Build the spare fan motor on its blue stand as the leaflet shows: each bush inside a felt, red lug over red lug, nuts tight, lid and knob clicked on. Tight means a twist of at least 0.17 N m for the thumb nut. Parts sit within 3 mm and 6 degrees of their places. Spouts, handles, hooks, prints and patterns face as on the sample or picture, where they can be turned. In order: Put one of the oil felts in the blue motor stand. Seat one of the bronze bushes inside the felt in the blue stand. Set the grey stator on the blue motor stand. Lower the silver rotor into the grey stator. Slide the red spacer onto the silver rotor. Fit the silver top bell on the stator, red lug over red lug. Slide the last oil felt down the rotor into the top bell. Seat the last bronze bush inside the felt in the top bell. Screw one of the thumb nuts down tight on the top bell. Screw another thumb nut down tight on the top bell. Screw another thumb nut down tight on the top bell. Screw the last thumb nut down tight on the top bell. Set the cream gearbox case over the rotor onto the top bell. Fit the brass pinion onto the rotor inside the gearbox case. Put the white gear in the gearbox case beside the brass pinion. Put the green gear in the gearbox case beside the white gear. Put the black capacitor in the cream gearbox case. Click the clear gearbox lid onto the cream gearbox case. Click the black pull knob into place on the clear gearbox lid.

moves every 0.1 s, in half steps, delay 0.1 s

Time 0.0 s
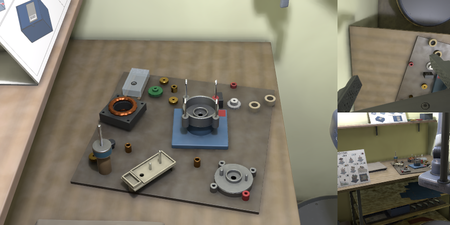C541 R566673566501600500533500405110e615584504

hold
B503497500
B510492500
B514488500
B512490499
R500500500
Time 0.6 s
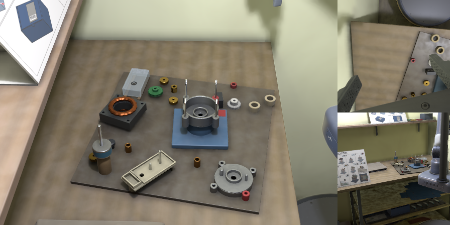C541 R560674568501600500533499405110e609584506

hold
hold
hold
hold
R499504484500502500500
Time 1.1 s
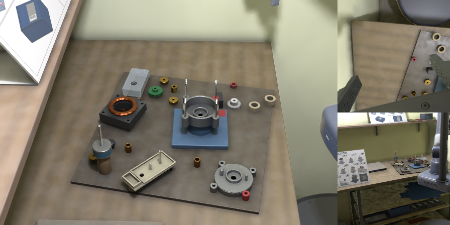C541 R561673568501600500532500405110e609584506

R495508462500506500460
R491516435500510500460
R489522411500512500460
R487526393500516502460
R485526385500518502460
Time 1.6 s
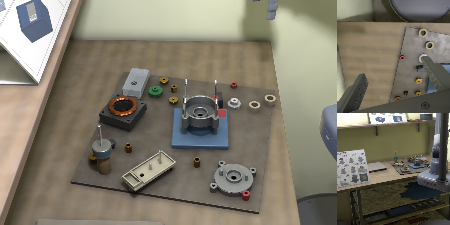C541 R558678552501600500525500403083e612583500

R485528387498518500467
R487530393498516500500
R489536417498512500500
R491546443498508500500
R494574470
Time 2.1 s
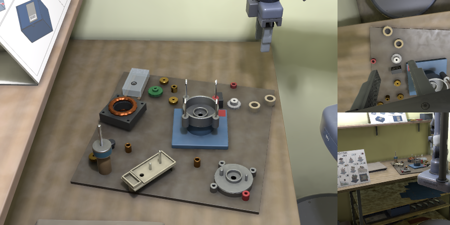C541 R555686525501600501511501401046e618582491

R497600490500502502500
R498614500
R500616502500500500500
R500606502
R500586502
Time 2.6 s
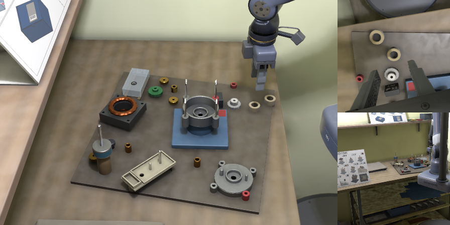C541 R555715523501600500509500400046e600585500

R500562500
R500538500
R500518500
hold
R502500500
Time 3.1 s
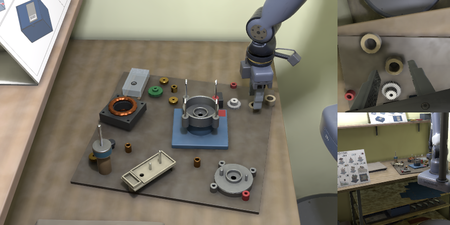C541 R555727523500600500509500400046e586591507

hold
R500500500
R500510500
R500520500
R500524500
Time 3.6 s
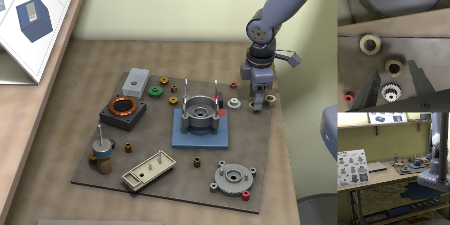C541 R555729523500600500509500400046e585592507

R500520500
R500512500
hold
hold
R500498500500500500460
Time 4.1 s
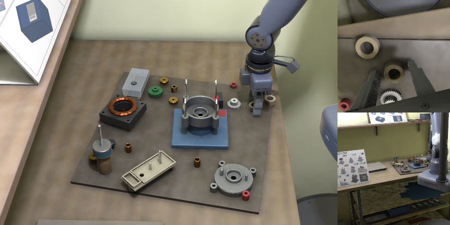C541 R555733523500600500510500400046e581595509

R500498500500500500460
R500500500500500502460
R502500500500500500465
R502500500500500500500
hold
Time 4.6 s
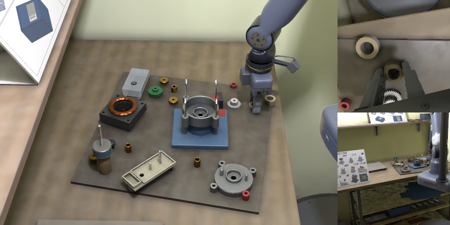C541 R555732523500600500510500400029e582594509

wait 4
R498482498
R494460495
R479432486500502500500
R460414477500506500500
R445400468498506500500
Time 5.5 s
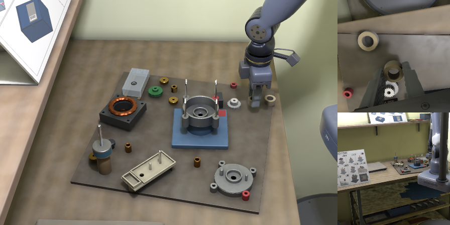C541 R552724521500600500509501400029e588590505

R435398463498506500500
R431404462498508500500
R428416460498508500500
R426448458500508500500
R426480458500508500500
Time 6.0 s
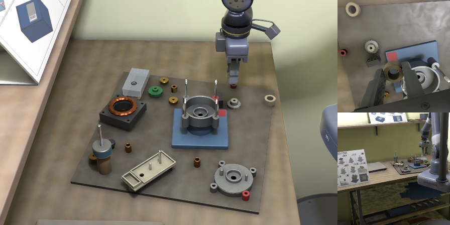C541 R535698512500600500502500400029e598585495

R439514467498506500500
R456542478498504500500
R471566484500504500500
R479578490
R487564493
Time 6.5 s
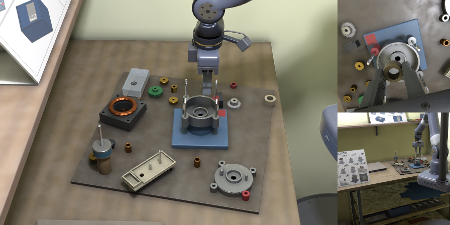C541 R520704504501600500496500400029e584591494

R492542495
R496518498
R500504500
hold
hold
hold
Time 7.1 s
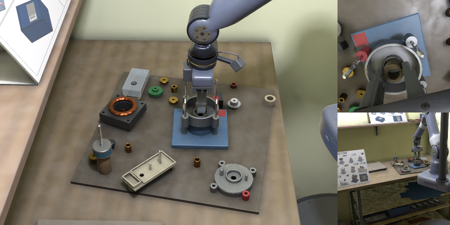C541 R518714503500600500496500400029e577595495

hold
R502498502
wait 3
R500502500500502500500
R498506500
R498508500
R500510500
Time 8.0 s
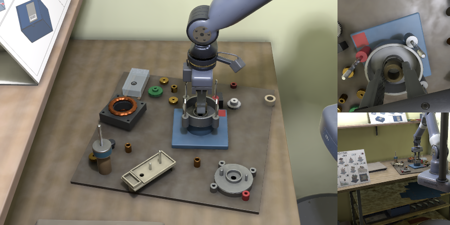C541 R518715503500600500495500400029e576595495

R500510500
R500510500
R502510500
R502510500
R502508502
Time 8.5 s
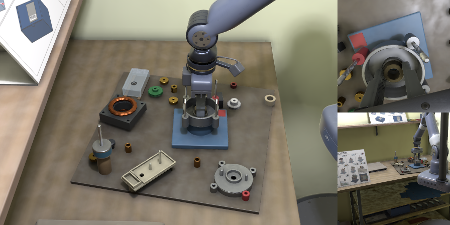C541 R518718503500600500495500400029e574596495

hold
R502502500
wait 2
R502500500
R502500500500500498510
R502498500500500498509
R500498502500500500500
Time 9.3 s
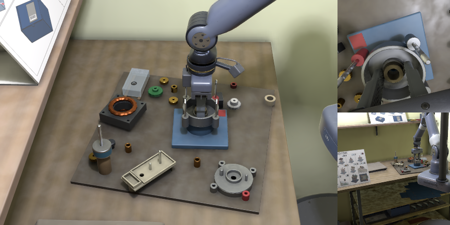C541 R518719503501600500495500400039e574597495

hold
R500496500
R502482498
R502468498
R501468490
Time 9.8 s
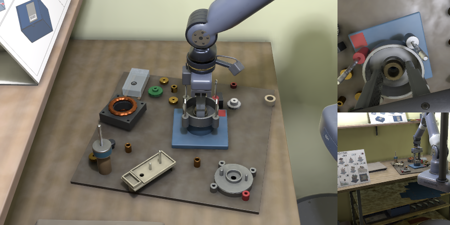C541 R518716503501600500495500400038e575596495

R500476476500498500494
R496486448
R494494424500496500500
R493500418500496500500
R494502428500496500500
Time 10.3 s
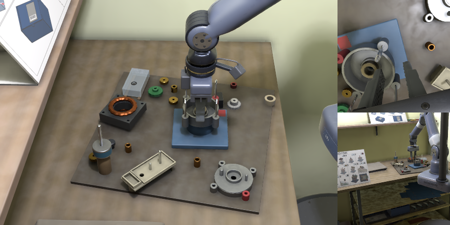C541 R516712490501600501498501400032e578594490

R497510440498496500500
R498522448498496500500
R496542452
R494556454500498500500
R498552470
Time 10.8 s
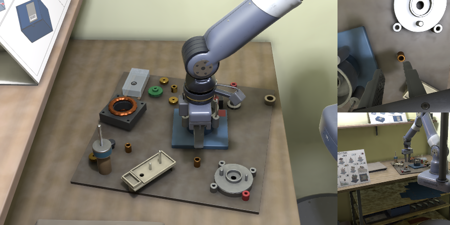C541 R515719474501600501501501400032e573597482

R501536488
R502518500
hold
hold
hold
R500510502
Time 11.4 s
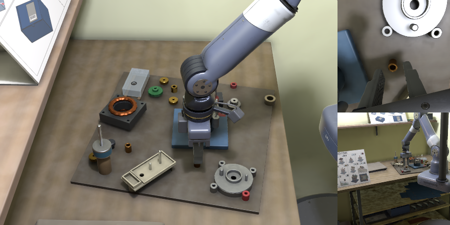C541 R515726471501600501501501400032e568601480

R500524504
R500528504
R500524504
R500512502
hold
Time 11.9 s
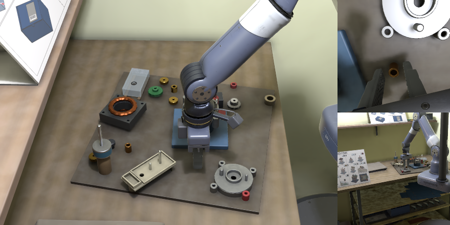C541 R515731472501600501501501400032e564604479

hold
R502500500500498500468
hold
hold
hold
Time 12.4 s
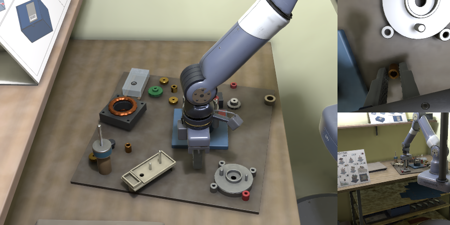C541 R515732472501600501502501400016e564604479

hold
hold
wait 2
R500482502
R500464502
R502442506
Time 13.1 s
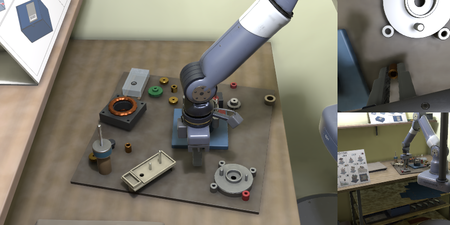C541 R514729472501600501502501400015e565603480

R503428516498502500500
R505428538
R509440557500504500500
R509452559
R506462554502502500500
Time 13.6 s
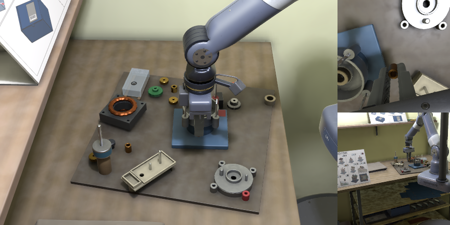C541 R516712481501600500499500400015e576595485

R504476552502504500500
R504492552
R507506562500504500500
R508512568500504500500
R507514556
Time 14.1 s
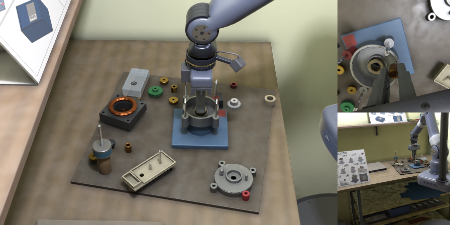C541 R517709496501600500497500400015e579593491

R505512534502502500500
R501506516
hold
R502500500
hold
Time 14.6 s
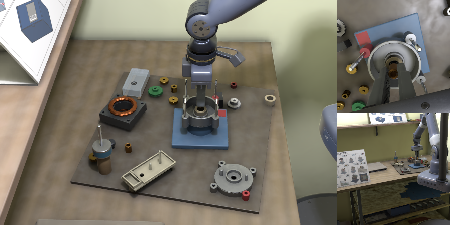C541 R518711503501600501495501400015e578594495

hold
R500502500498500500500
R500508500
R502510500
R502510500
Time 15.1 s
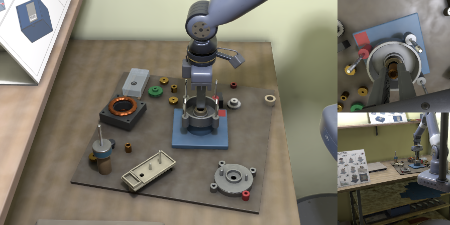C541 R518713503501600500495500400015e577594495

R500508500
R500508500
R502508500
R502510500
R502512500
